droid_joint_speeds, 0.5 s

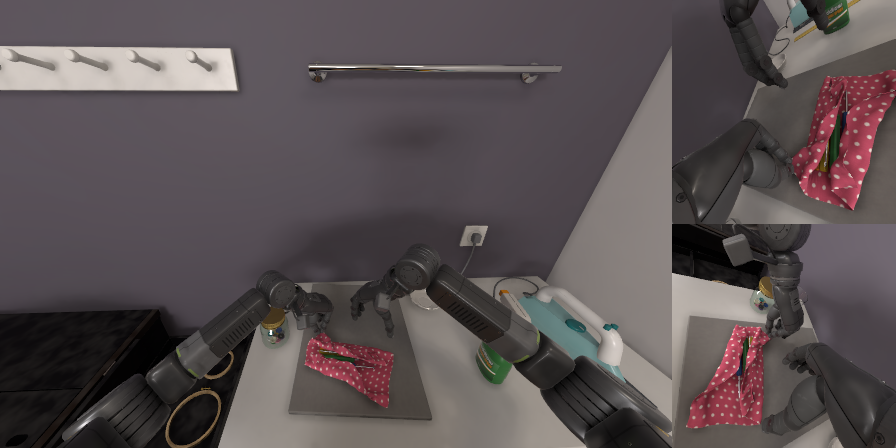R joints 62 28 -54 98 63 -84 5, 492 -71 347, -8 -11 -99, 62 77 -13, 84, tips 15 -3 125, 21 96 126, 4 96 125, -13 97 121, -28 97 106. L joints 50 24 -48 86 58 -69 -13, 536 66 262, 0 0 -100, -59 81 0, 0, tips 15 -39 125, 17 -51 125, 6 -44 69, -10 -41 61, -21 -40 55. Torso joints 327. Base. Camera 95 4 821, 89 4 -45, 4 -100 0

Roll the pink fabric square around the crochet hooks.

[0.00, 0.00, 0.00, 0.00, 0.00, 0.00, 0.00, 0.12, 0.000, 0.000, 0.000, 0.000, 0.000, 0.000, 0.000, 0.000, 0.000, 0.000, 0.000, 0.000, 0.000, 0.000, 0.000, -0.04, -0.01, -0.01, -0.04, -0.02, 0.06, -0.04, 1.00, 0.000, 0.001, 0.000, 0.000, -0.002, 0.000, 0.000, 0.000, 0.002, 0.000, 0.000, 0.002, 0.000, 0.001, 0.002, 0.000, 0.000, 0.000, 0.000]
